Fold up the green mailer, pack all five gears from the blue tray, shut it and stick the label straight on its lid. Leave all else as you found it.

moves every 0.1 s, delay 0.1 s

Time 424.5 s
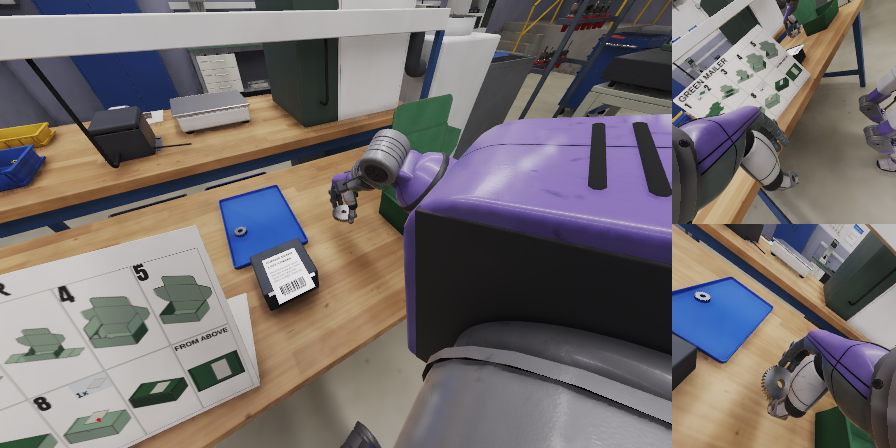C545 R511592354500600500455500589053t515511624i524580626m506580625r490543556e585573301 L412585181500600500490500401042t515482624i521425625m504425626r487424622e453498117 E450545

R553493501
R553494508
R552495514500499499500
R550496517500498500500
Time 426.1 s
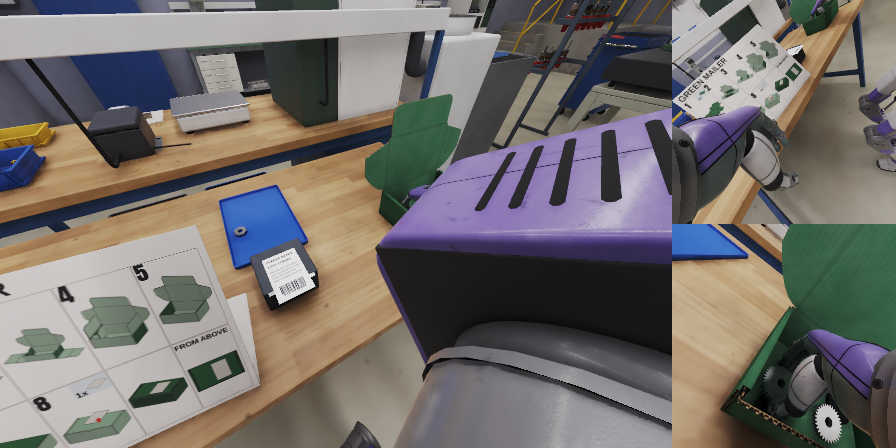C545 R559613367500600500450500587053t514512624i524580626m506580625r490543556e592579277 L412585181500600500490500401042t515482624i521425625m504425626r487424622e453498117 E450545

hold
hold
R500501500t501508499i499496499m500495499
R500502500t500503500i500499500m500498500
Rt500499500i500501500m500501500
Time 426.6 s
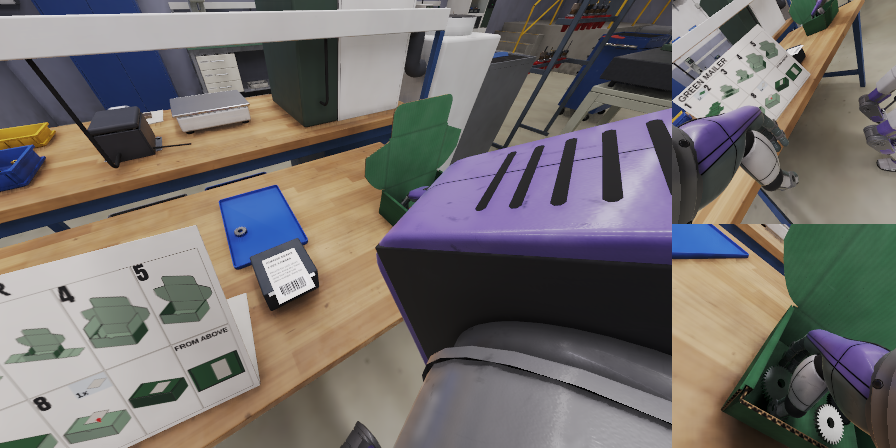C545 R559614367500600500450500587054t515511624i524580625m506580625r490543556e592580277 L412585181500600500490500401042t515482624i521425625m504425626r487424622e453498117 E450545

R500499500t500499500i500501500m500502500
R500497500t500499500i500502500m500502500
R500497500t500498500i500503500m500503500
Rt500496500i500506500m500505500r500499502
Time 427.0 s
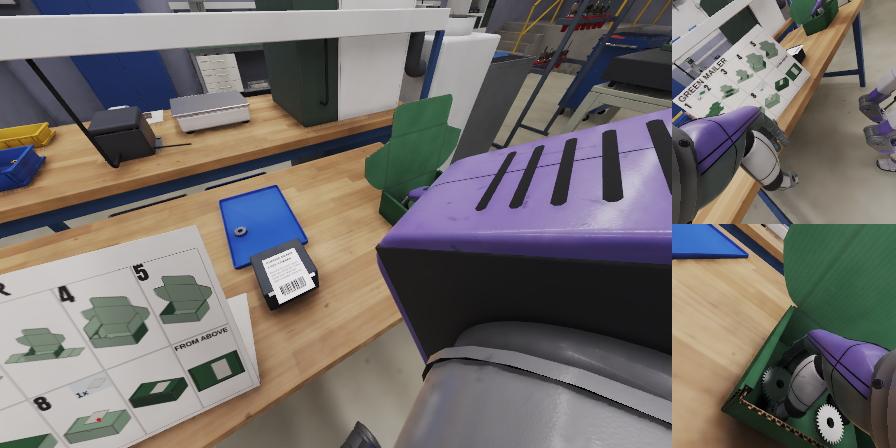C545 R559613367500600500450500587059t514509624i524583625m506583625r490543556e592579277 L412585181500600500490500401042t515482624i521425625m504425626r487424622e453498117 E450545

Rt500497500r500499505
Rr500497506
Ri499501500r500498506
R500499500r500499505
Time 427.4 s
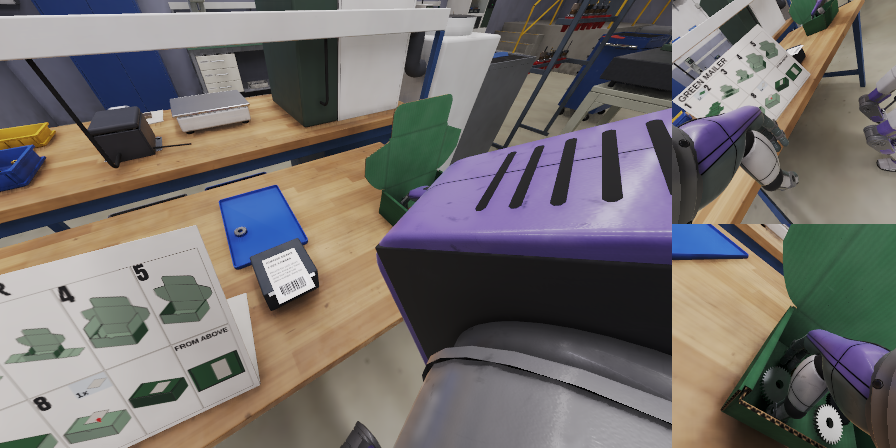C545 R559613367500600500450500587065t514506624i524587625m506586625r490540563e592579277 L412585181500600500490500401042t515482624i521425625m504425626r487424622e453498117 E450545

R500494500
R500487500t501501500r500500502
R500475500e502495506
R500464500
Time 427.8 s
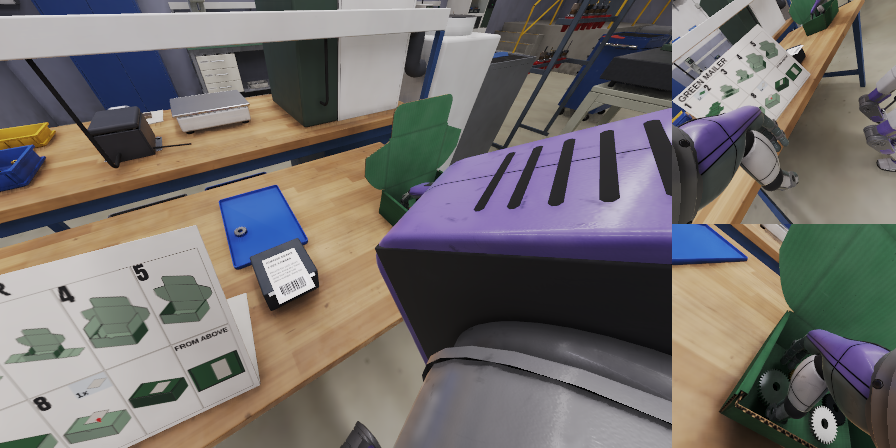C545 R559605367500600500450500587065t515507624i523587625m506586625r490540566e593578279 L412585181500600500490500401042t515482624i521425625m504425626r487424622e453498117 E450545

R496456499
R490457496
R474471490499502500500
R459487485499504500500
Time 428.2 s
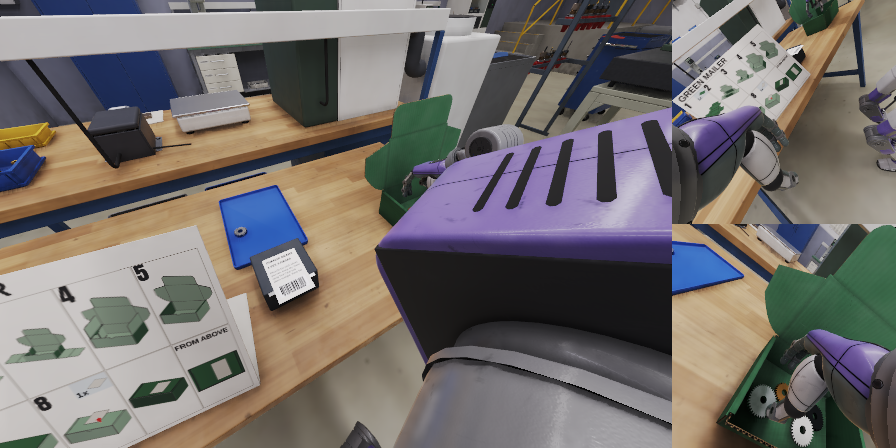C545 R551590364500600500452500588065t515507624i523587625m506586625r490540566e594574284 L412585181500600500490500401042t515482624i521425625m504425626r487424622e453498117 E450545

R450496483500504500500
R448499483500503500500
R448502484500502500500
R447504485500502501500t500503500i500497500m500497500
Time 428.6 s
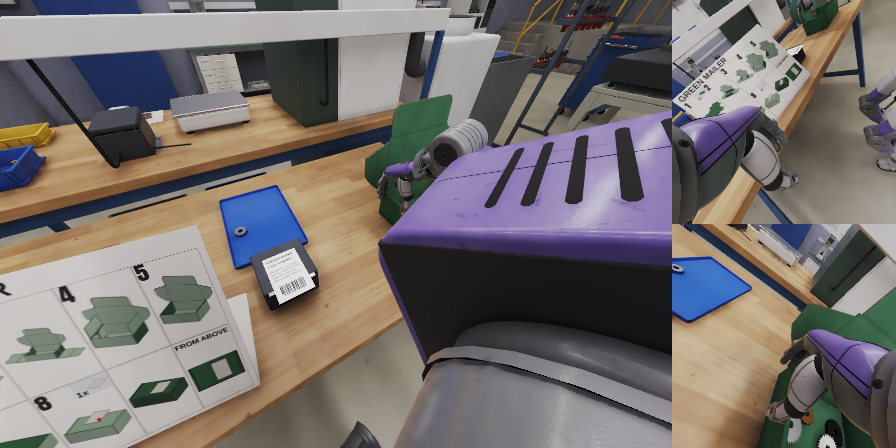C545 R529590357501600500456500590065t515507624i523587625m506586625r490540566e591574290 L412585181500600500490500401042t515482624i521425625m504425626r487424622e453498117 E450545

R447505487t500506500i500495500m500495500
R446506490m500495500
R446507494t500505500i500495500m500496500
R446507497500499500500i500498500
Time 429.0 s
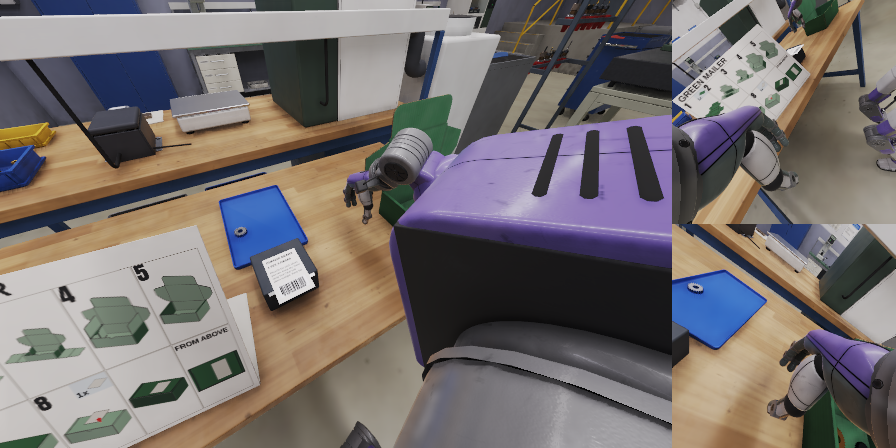C545 R509593354501600500457500590054t515513624i523582625m506581625r490540566e584572303 L412585181500600500490500401042t515482624i521425625m504425626r487424622e453498117 E450545

R447507499500498500500t500507500i500496500m500496499r500501498e466498533
R445508501500498501500t500501500i500499500m500499500r500500501e458506528
R446508502500497501500t500499500r500500501e453513520
R444508502500497501500
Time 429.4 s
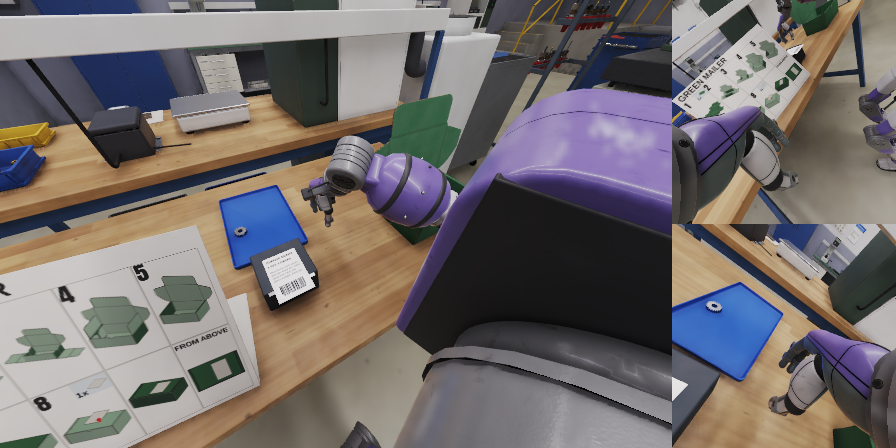C545 R487596354501600500455500589048t515516624i523579625m506579625r490540566e567573316 L412585181500600500490500401042t515482624i521425625m504425626r487424622e453498117 E450545

R445507502500496501500
R444507502500496501500
R445507503500496501500
R444507504500496501500
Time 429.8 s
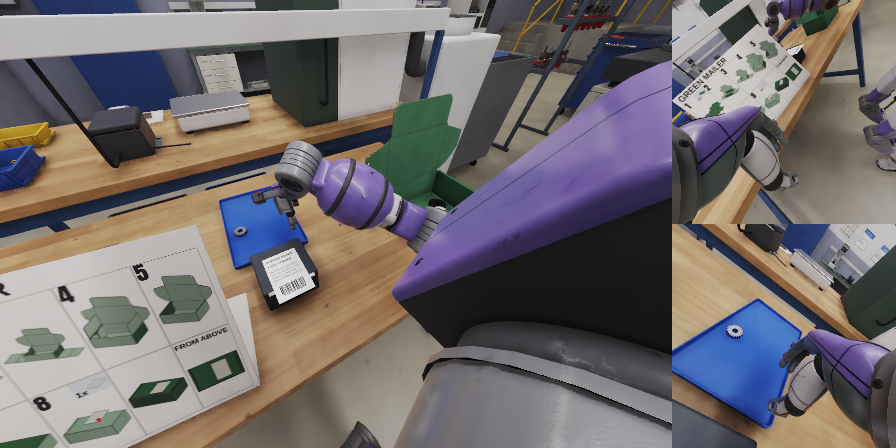C545 R461599355501600500450501587050t515515624i523579625m506579625r490540566e544578319 L412585181500600500490500401042t515482624i521425625m504425626r487424622e453498117 E450545

R444507504500495501500
R446506504500495501500
R445506505500495501500
R449505505500495501500
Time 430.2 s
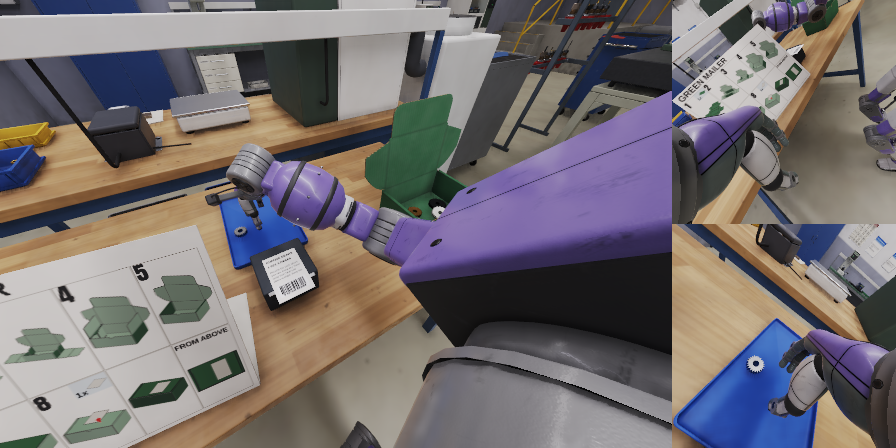C545 R441601357501600500445501584050t515515624i523579625m506579625r490540566e523577319 L412585181500600500490500401042t515482624i521425625m504425626r487424622e453498117 E450545

R466504502
R487502500
hold
hold
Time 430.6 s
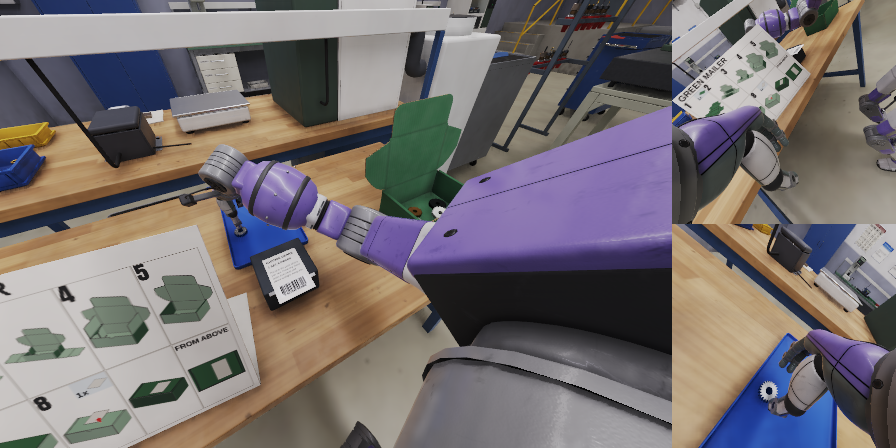C545 R432602358500600500443500582050t515515624i523579625m506579625r490540566e515576318 L412585181500600500490500401042t515482624i521425625m504425626r487424622e453498117 E450545

hold
hold
R500515500t500501500i500499500m500499500
R500528500
R499529499
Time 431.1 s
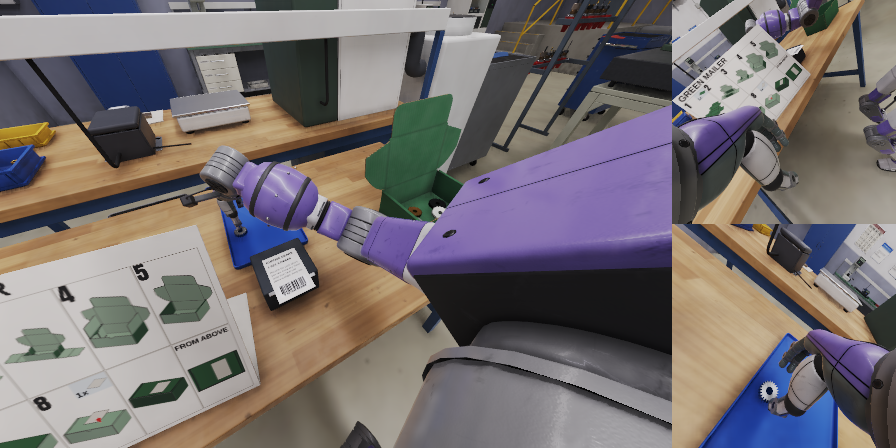C545 R432608358500600500443501582049t515515624i523579625m506578625r490540566e516578316 L412585181500600500490500401042t515482624i521425625m504425626r487424622e453498117 E450545

R499521500
R500514500
R500509500
R500505499
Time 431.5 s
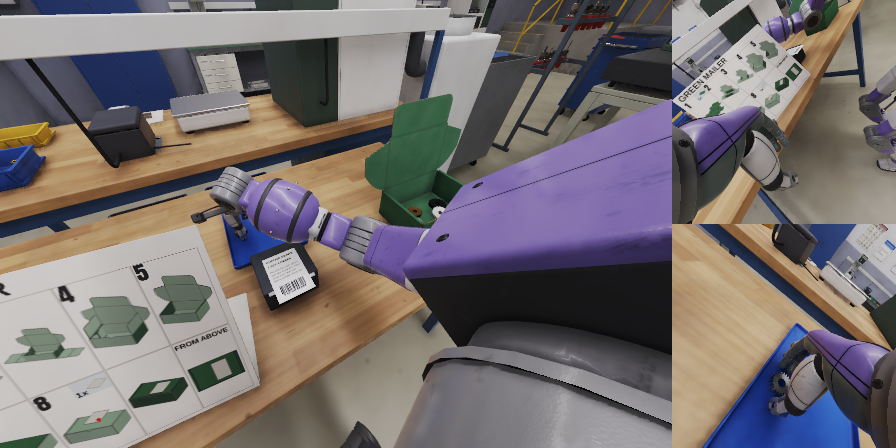C545 R432614358500600500443500582048t515515624i523578625m506578625r490540566e517580315 L412585181500600500490500401042t515482624i521425625m504425626r487424622e453498117 E450545

Rm500501500
Rt500505500i500495500m500495500
hold
hold
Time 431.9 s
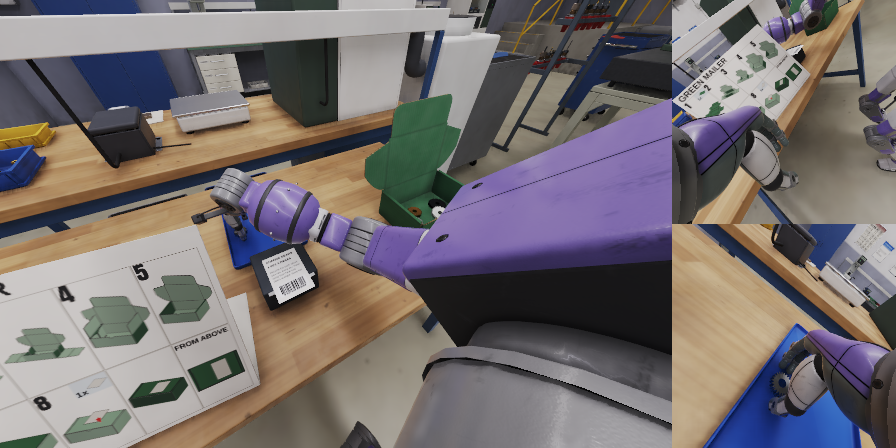C545 R432614358500600500443500582043t515516624i523575625m506573625r490540566e516580315 L412585181500600500490500401042t515482624i521425625m504425626r487424622e453498117 E450545

R501505500t500505500i500495500m500497500
Ri500495500m500495500
Rt500505500i500495500
Rt500505500i500494500
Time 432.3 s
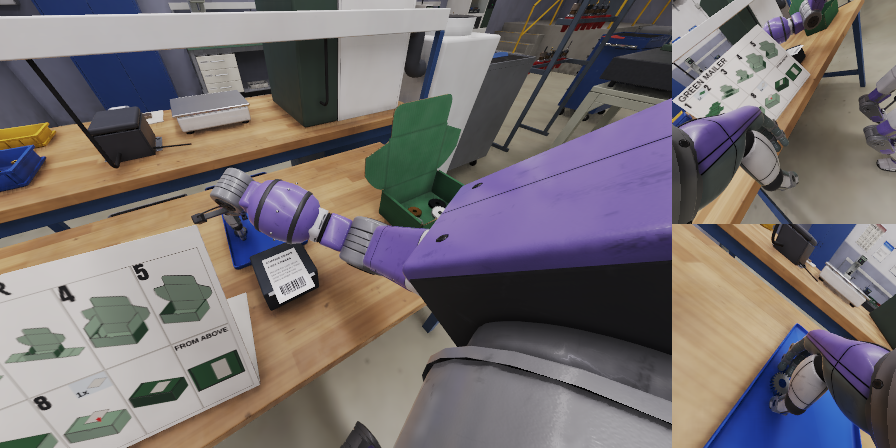C545 R432614358499600500443500582038t515518625i524572626m506569625r490540566e517580315 L412585181500600500490500401042t515482624i521425625m504425626r487424622e453498117 E450545

Rt500506500
Rt500511500i500494500m500495500
Rt500506499i500493499
Rt500504500m501500500
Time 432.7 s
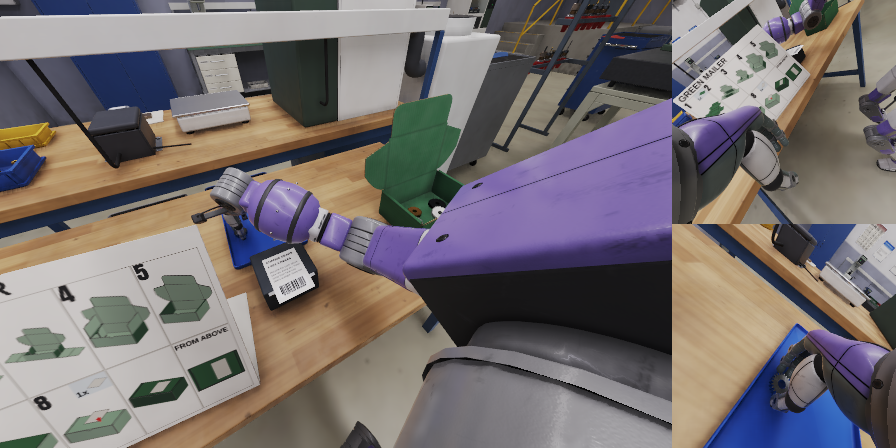C545 R432614358500600500443500582031t515521625i524567626m506567626r490540566e516580315 L412585181500600500490500401042t515482624i521425625m504425626r487424622e453498117 E450545

Rt501507498i500498499m500499499
Rt501512498i499497499m500497499r500500497
Rt501514497m500495498
R501504500t501513498i499496499r500500497
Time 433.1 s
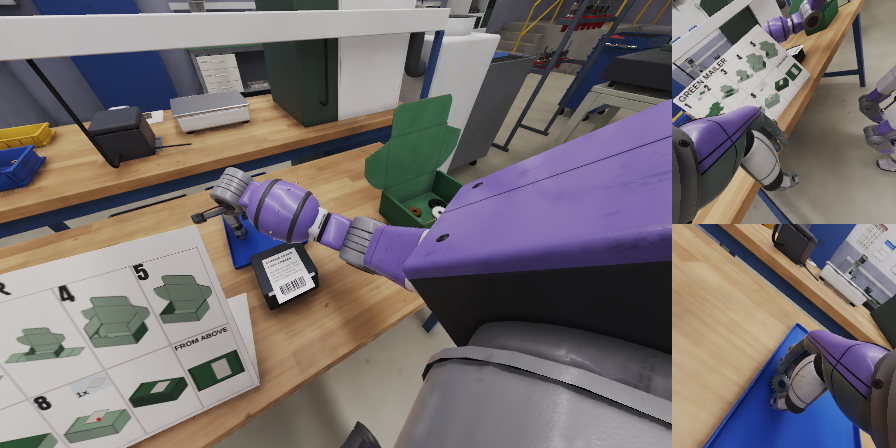C545 R432614358500600499443500582030t515521624i524566625m506566625r490540563e516580315 L412585181500600500490500401042t515482624i521425625m504425626r487424622e453498117 E450545

R501501500r500500497
R501498500r500500497
R500494501
R500489501r500501497
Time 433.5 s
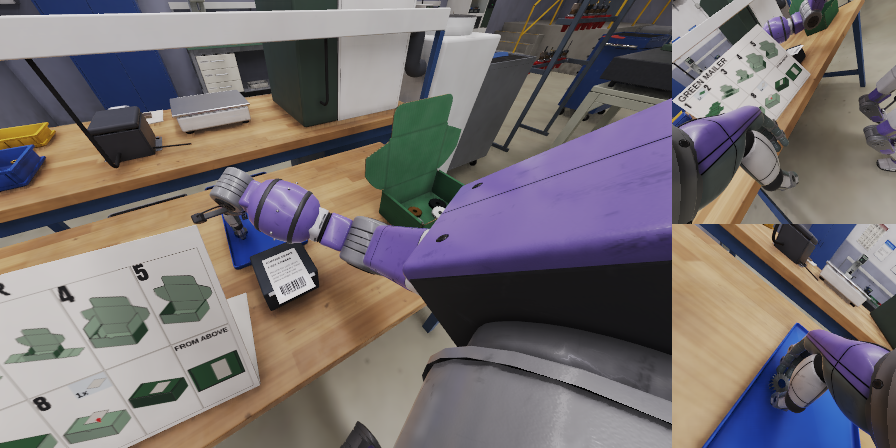C545 R432612358500600500443500582029t515522625i524567625m507567625r490540560e517579315 L412585181500600500490500401042t515482624i521425625m504425626r487424622e453498117 E450545

R500485500
R500487499
R499493500r500501498
hold
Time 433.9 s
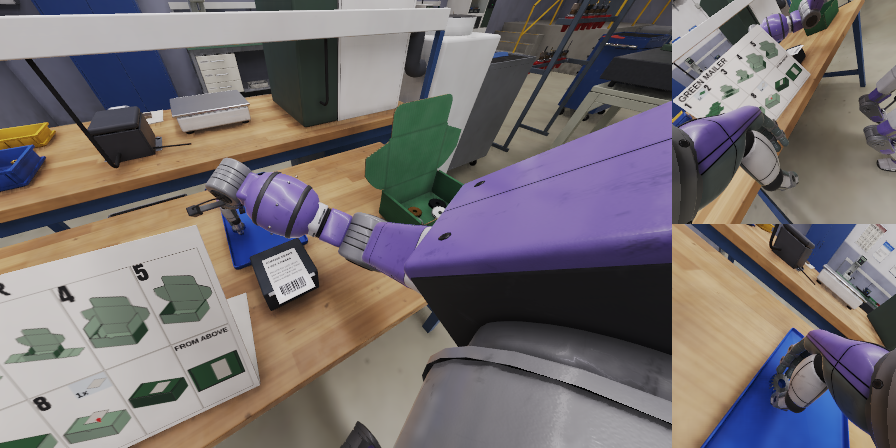C545 R432608358500600500443500582029t515522625i524567625m507567625r490542557e516578316 L412585181500600500490500401042t515482624i521425625m504425626r487424622e453498117 E450545

R500500500
Rr500501499e502498503
hold
hold
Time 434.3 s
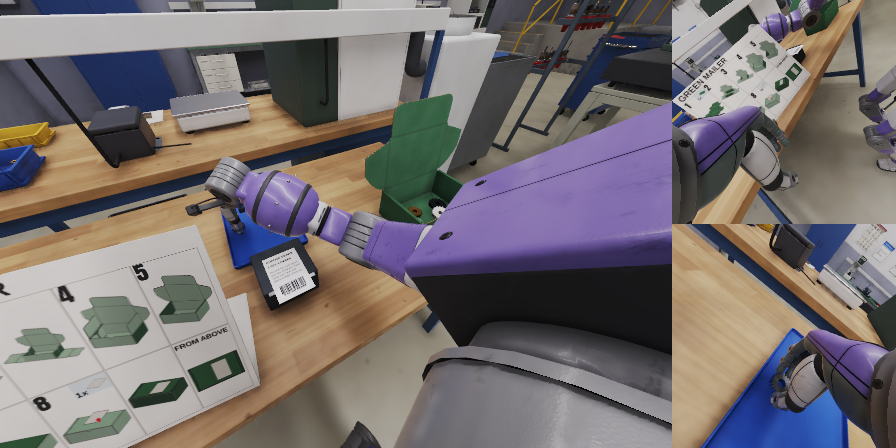C545 R432608358500600500443500582029t515522625i524567625m507567625r490543556e516577317 L412585181500600500490500401042t515482624i521425625m504425626r487424622e453498117 E450545

hold
R500490500
R503482500
R515482499500503500500
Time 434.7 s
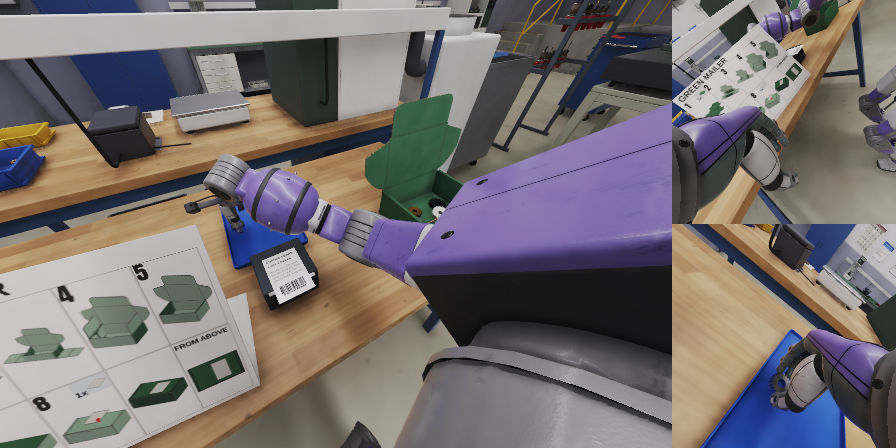C545 R433603358500600500443500582029t515522625i524567625m507567625r490543556e516576318 L412585181500600500490500401042t515482624i521425625m504425626r487424622e453498117 E450545

R531489497500506500500
R543493496500508500500
R549494496500508500500
R551494496500508499500
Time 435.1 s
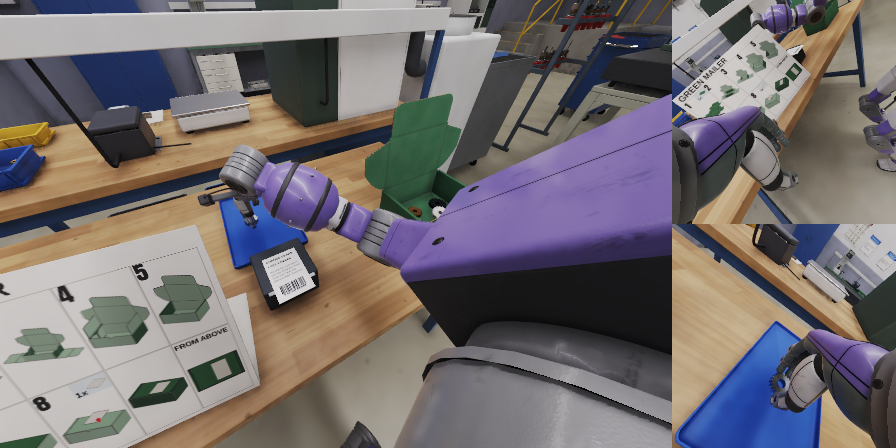C545 R451600356499600500453499588029t515522625i524567625m507567625r490543556e530579318 L412585181500600500490500401042t515482624i521425625m504425626r487424622e453498117 E450545

R551494496499508499500
R551494497499509499500
R553494497499508499500e546494498
R553494497500508499500e548491497
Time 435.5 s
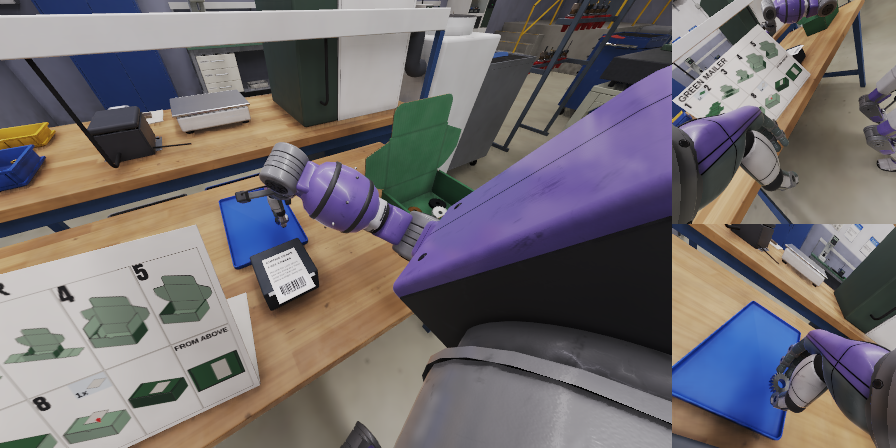C545 R473597355500600500463500593029t515523625i524567625m507567625r490543556e548579318 L412585181500600500490500401042t515482624i521425625m504425626r487424622e453498117 E450545

R552494498500508500500
R553494499499507500500
R553493500499507499500
R552493501500507499500
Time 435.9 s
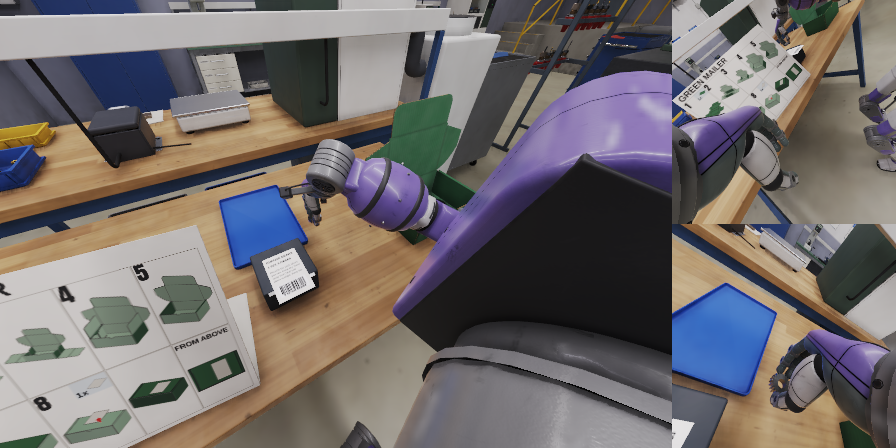C545 R495594354500600500474500596029t515523625i524567625m507567625r490543556e568574314 L412585181500600500490500401042t515482624i521425625m504425626r487424622e453498117 E450545

R553494502500507499500
R552494503500506499500
R552493506500506499500
R551493509499506499500
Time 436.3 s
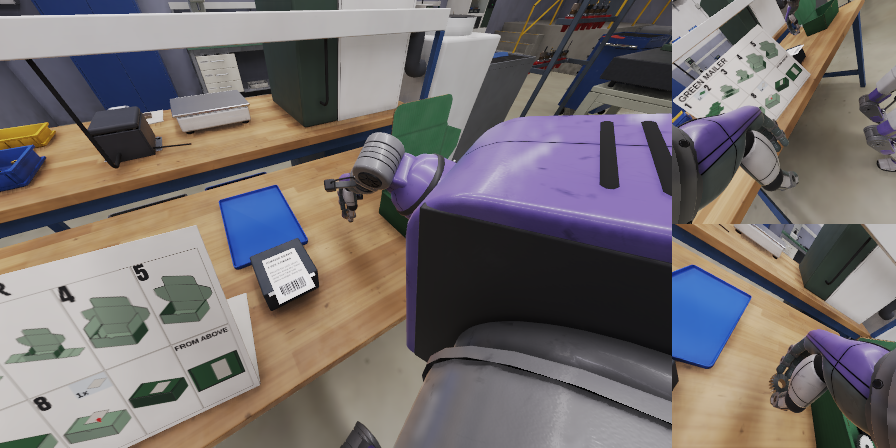C545 R514592355500600500481499598029t515523625i524567625m507567625r490543556e584572304 L412585181500600500490500401042t515482624i521425625m504425626r487424622e453498117 E450545

R552494513499507499500
R550495518500507499500
R549495522500506499500
R547496524500506500500
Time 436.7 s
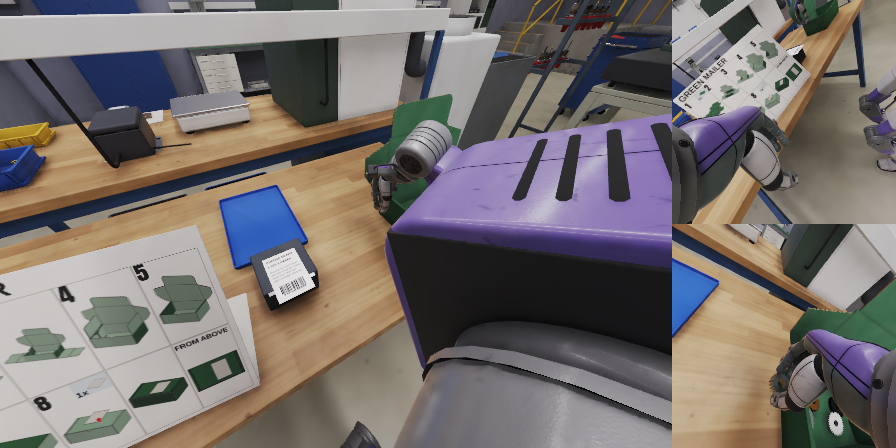C545 R537589364500600500491500600029t515523625i524567625m507567625r490543556e590573294 L412585181500600500490500401042t515482624i521425625m504425626r487424622e453498117 E450545

R546498525500506500500
R545499527501505499500
R544499528501505499500
R545500529500505499500
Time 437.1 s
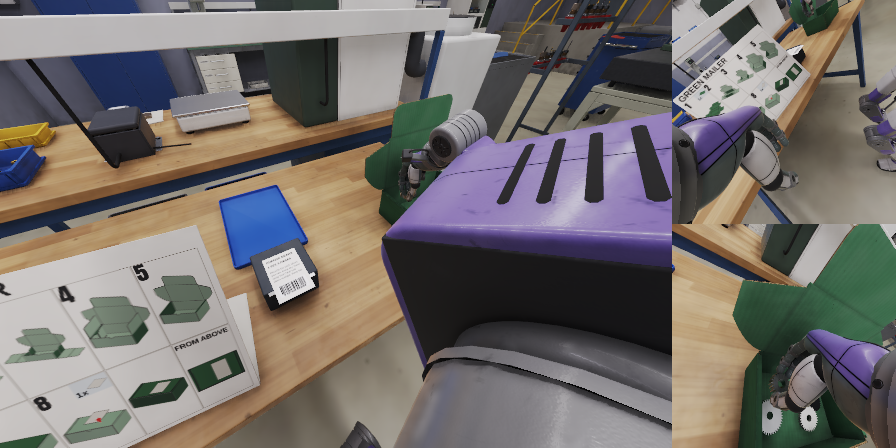C545 R557589375500600500499500600029t515523625i524567625m507567625r490543556e592573292 L412585181500600500490500401042t515482624i521425625m504425626r487424622e453498117 E450545

R543501528500504500500
R539506526501504500500
R533513522501503499500
R519529513501502499500
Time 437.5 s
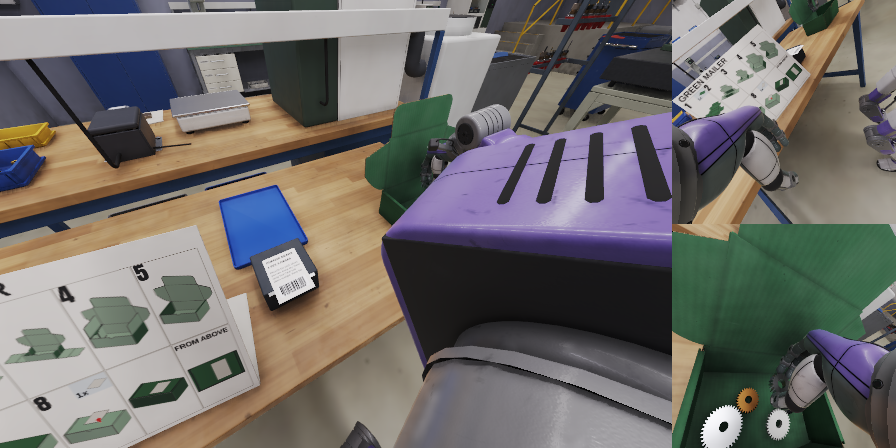C545 R571592384500600499503501600029t515523625i524567625m507567625r490543556e592571294 L412585181500600500490500401042t515482624i521425625m504425626r487424622e453498117 E450545

R506542505
R500545500
R499537499
R499526499
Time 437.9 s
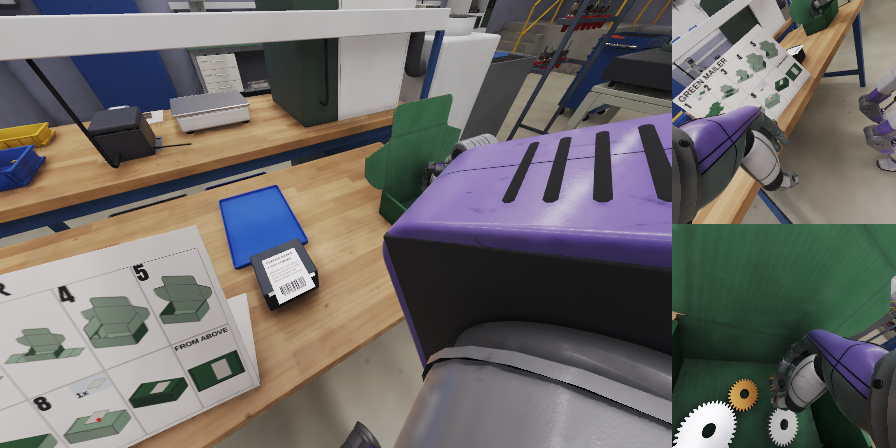C545 R573610385500600500504500600029t515523625i524567625m507567625r490543556e590576290 L412585181500600500490500401042t515482624i521425625m504425626r487424622e453498117 E450545

R499516500
R500508500
hold
hold
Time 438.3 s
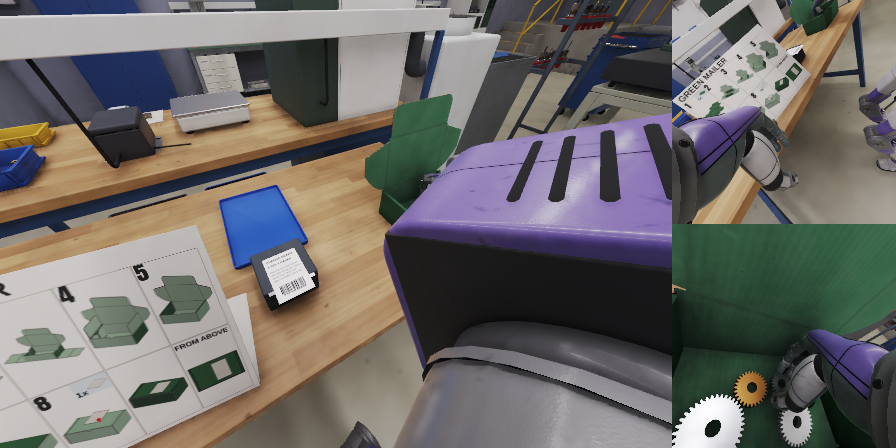C545 R573613385500600500504500600029t515523625i524567625m507567625r490543556e589577289 L412585181500600500490500401042t515482624i521425625m504425626r487424622e453498117 E450545

Rt500510498i500495499m499494498
R500500500t500508498i500496499m499496498
R500502500t500503500i500499500m500499500
R500503500t500499500i499501500m501501500
R500501500t500499500i499502500m501501500
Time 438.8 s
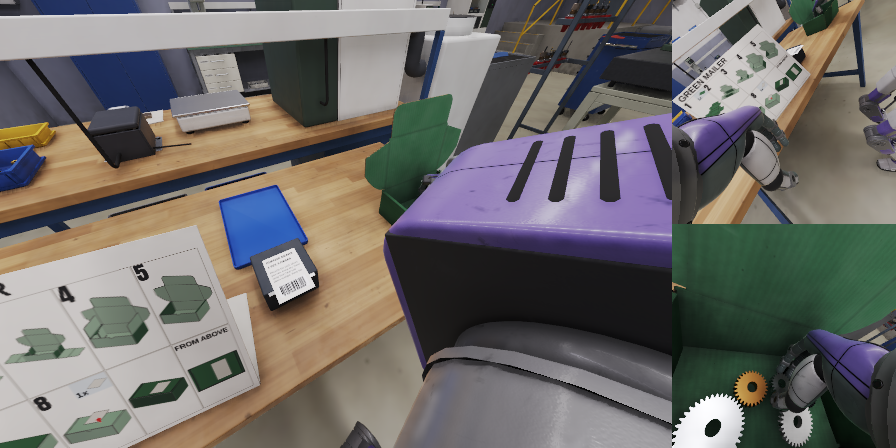C545 R573614385500600500504500600031t515521625i524567625m506568625r490543556e589577289 L412585181500600500490500401042t515482624i521425625m504425626r487424622e453498117 E450545

R500499500t500498500i500502500m500502500
R500497500t500498500i500503500m500503500
R500497500t500496500i500506500m500506500r500499502
R500498500t500498500r500499505
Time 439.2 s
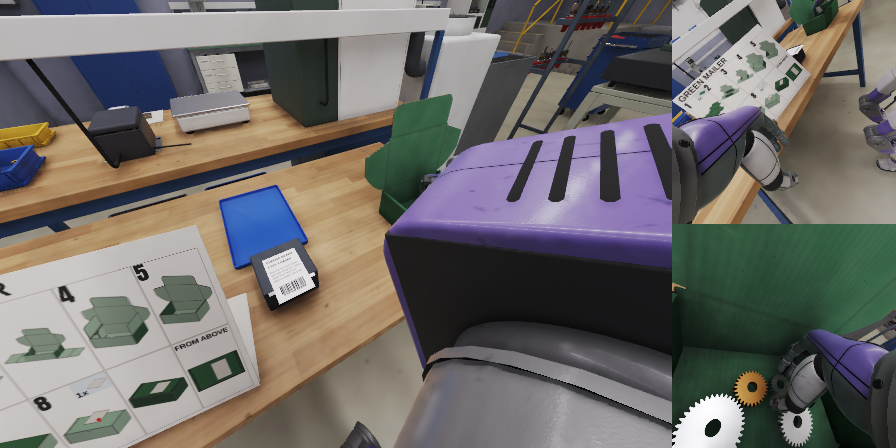C545 R573613385500600500504500600040t515518625i524573625m507573625r490542557e589577289 L412585181500600500490500401042t515482624i521425625m504425626r487424622e453498117 E450545

Rr500499505
Rt500501500r500499506
Rr500499505
R500499500r500499504
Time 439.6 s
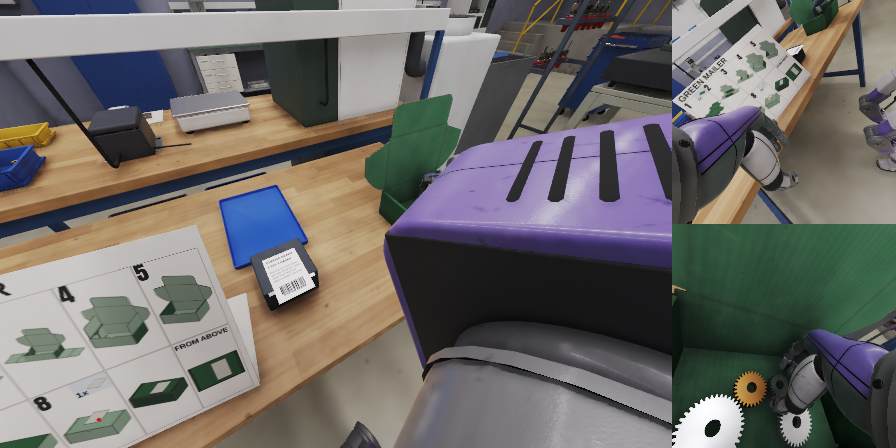C545 R573613385500600500504500600041t515518625i524575625m507575625r490541564e589577289 L412585181500600500490500401042t515482624i521425625m504425626r487424622e453498117 E450545

R500494500
R500487500
R500473500
R500460500
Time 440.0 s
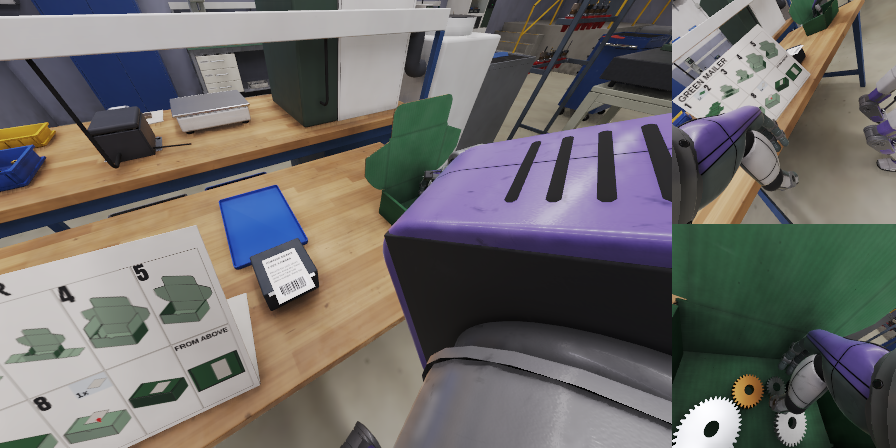C545 R573606385500600500504500600041t515519625i524575625m507575625r490540566e590575290 L412585181500600500490500401042t515482624i521425625m504425626r487424622e453498117 E450545

R500454500
R498454497
R489467482
R479479466
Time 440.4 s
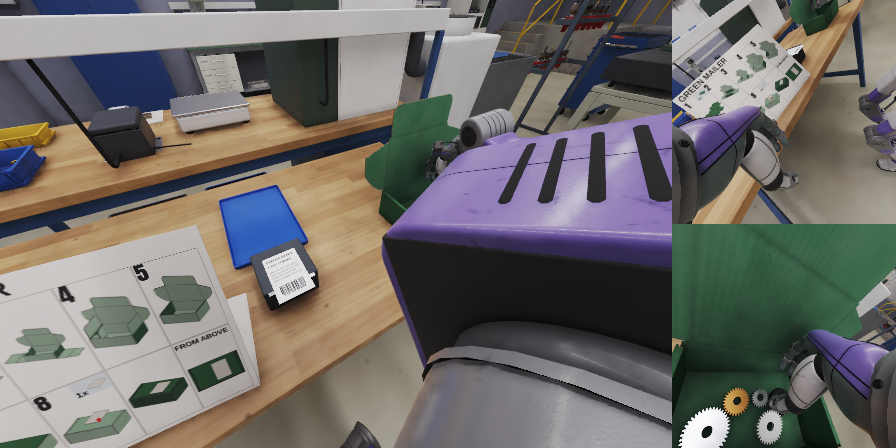C545 R569588380500600501504499600041t515519625i524575625m507575625r490540566e592571293 L412585181500600500490500401042t515482624i521425625m504425626r487424622e453498117 E450545

R470490460499498500500
R462495462499494501500e502506487
R458500466498489502500
R456501468498485503500
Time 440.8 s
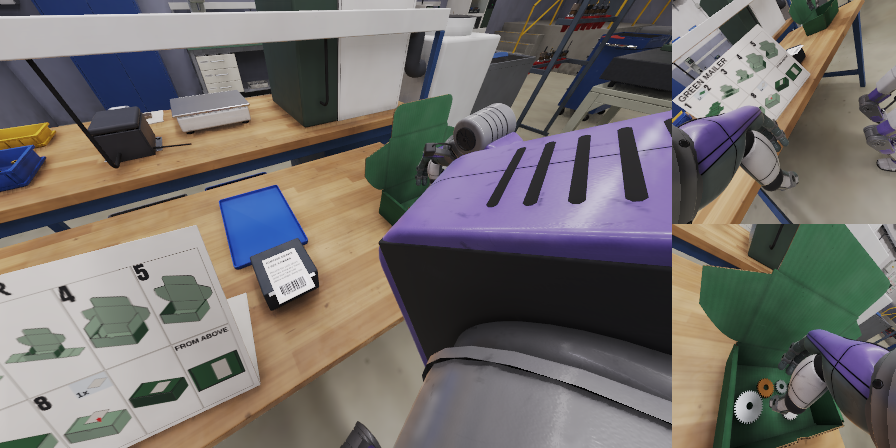C545 R556586367499600500496500600041t515519625i524575625m507575625r490540566e593574287 L412585181500600500490500401042t515482624i521425625m504425626r487424622e453498117 E450545

R454501469498483504500
R452501472498483504500t500498500i500502500m500503500
R450503478498482503500t500492500i500508500m500508500
R448504485498482503500t500491500i500509500m500509500
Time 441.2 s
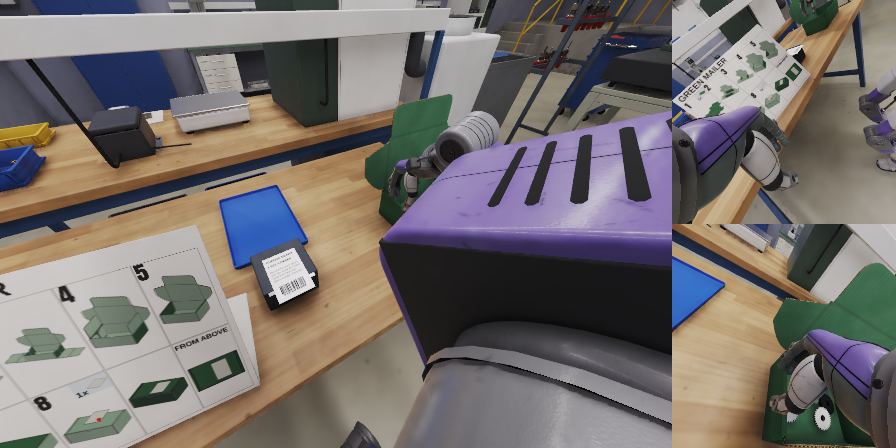C545 R536586355496600497471501596047t515516625i524578626m507578625r490540566e592575288 L412585181500600500490500401042t515482624i521425625m504425626r487424622e453498117 E450545

R447504492498483504500
R446504497498483504500
R445506500498483504500
R446508503499483504500
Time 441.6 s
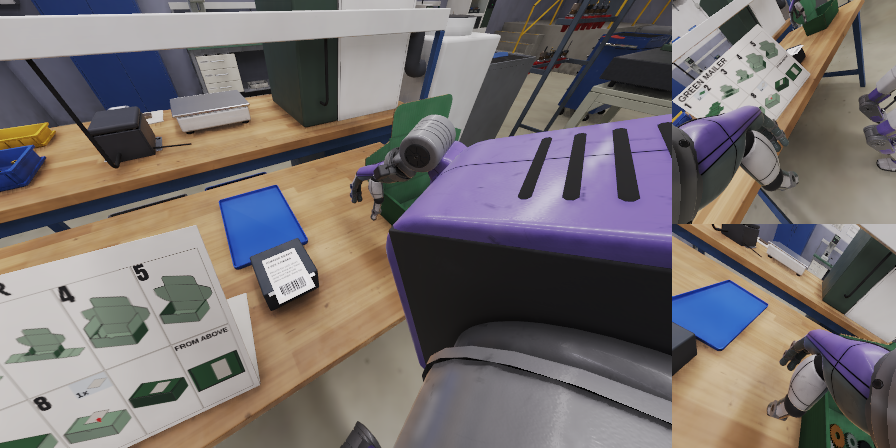C545 R513588353493600493448502586060t515510625i524584625m507584625r490540566e587572300 L412585181500600500490500401042t515482624i521425625m504425626r487424622e453498117 E450545

R447510506499483504500
R448511508499483504500
R447513509499483504500
R448516510499483504500
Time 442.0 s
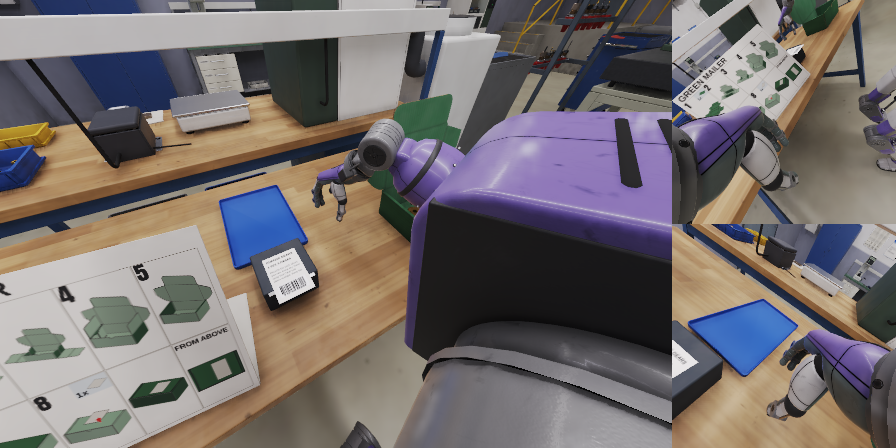C545 R491593355491599489429501570060t515509625i524584625m507584625r490540566e577567313 L412585181500600500490500401042t515482624i521425625m504425626r487424622e453498117 E450545

R449518511499483505500e460510519
R450521511499483505500
R457529510500487504500
R466535508500491503500
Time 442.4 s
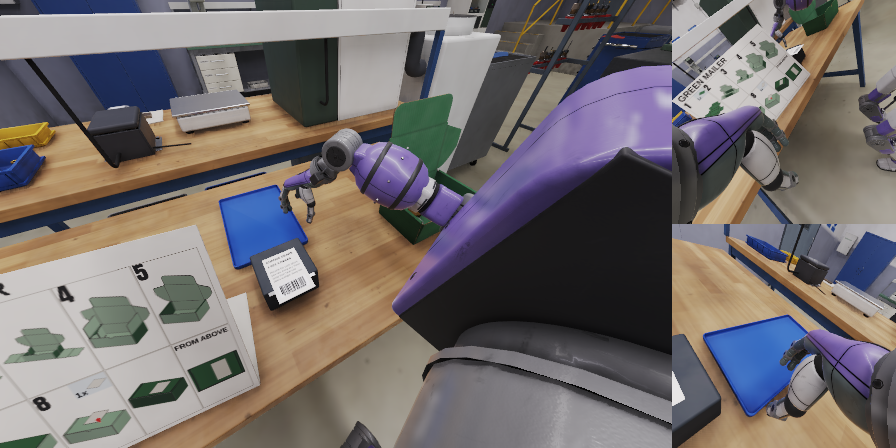C545 R470604360489598484414499551060t515509625i524584625m507584625r490540566e561572319 L412585181500600500490500401042t515482624i521425625m504425626r487424622e453498117 E450545

R481526504500495502500
R493510501
R499502500501500500500
hold
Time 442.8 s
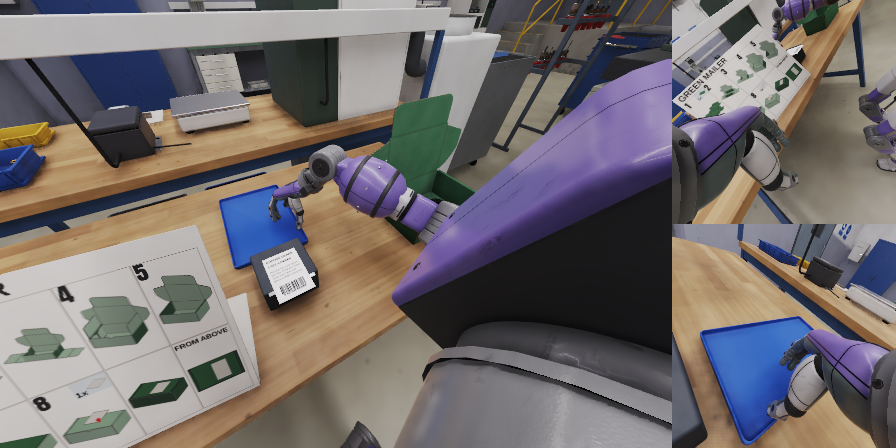C545 R466608361489598484412498548060t515509625i524584625m507584625r490540566e555575319 L412585181500600500490500401042t515482624i521425625m504425626r487424622e453498117 E450545

hold
R497508498
R496515496
R497517497
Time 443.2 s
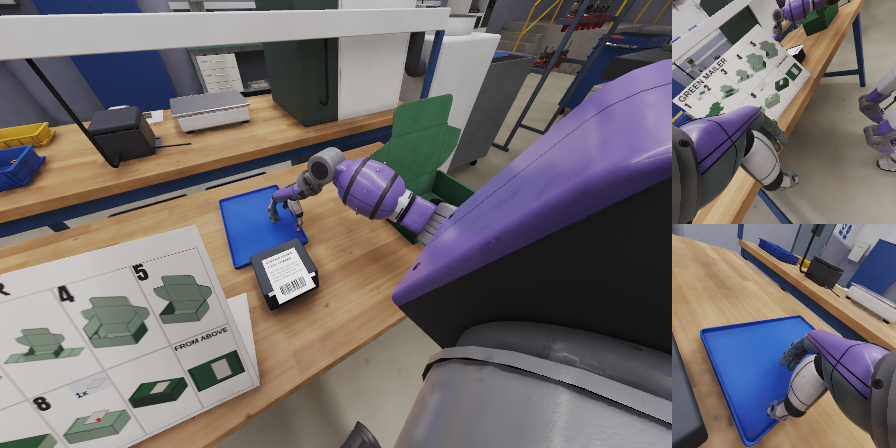C545 R465612360489598484412498548060t515509625i524584625m507584625r490540566e555576318 L412585181500600500490500401042t515482624i521425625m504425626r487424622e453498117 E450545

R499514499
R500508500
R499506499
R494506498
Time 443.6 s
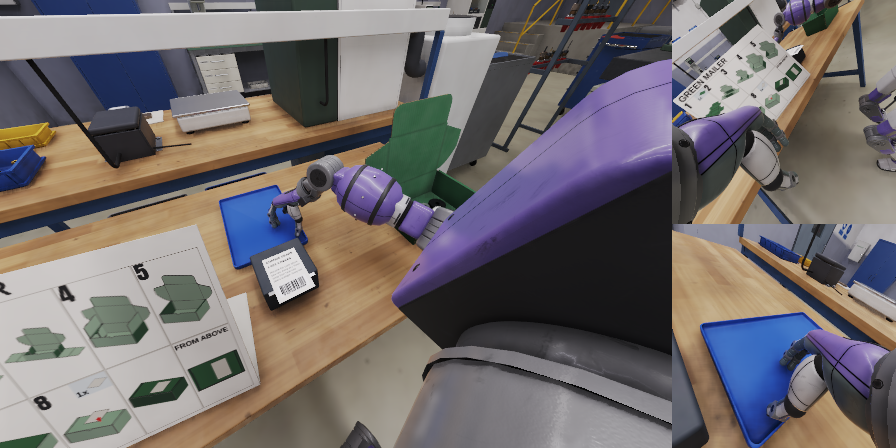C545 R465613360489598485412498548060t515509624i524584625m507584625r490540566e554577318 L412585181500600500490500401042t515482624i521425625m504425626r487424622e453498117 E450545

R488506497
R478506494t501503500m499502501
R468506492t502505500
R460506490500499501500t502506500m500503501
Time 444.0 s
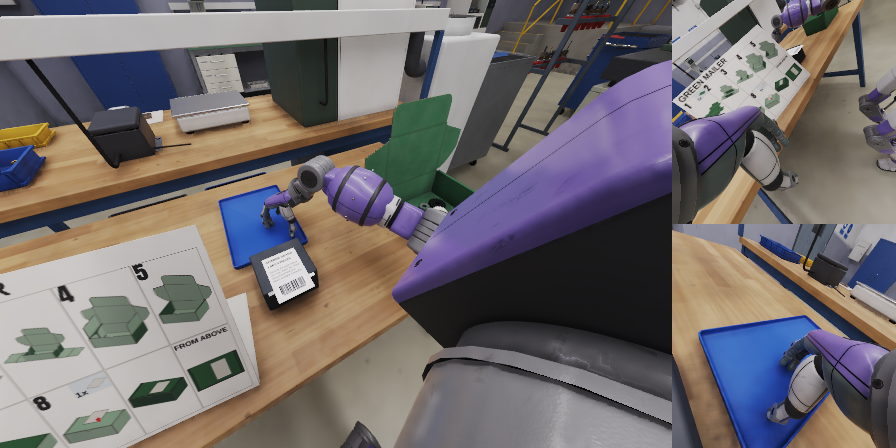C545 R455613358489598485412498548062t514506624i524584625m506582625r490540566e547579318 L412585181500600500490500401042t515482624i521425625m504425626r487424622e453498117 E450545

R456506489t502506500
R454506488499499500500m501504501
R453506488499499500500t503506500m500504501
R453506489500499500500
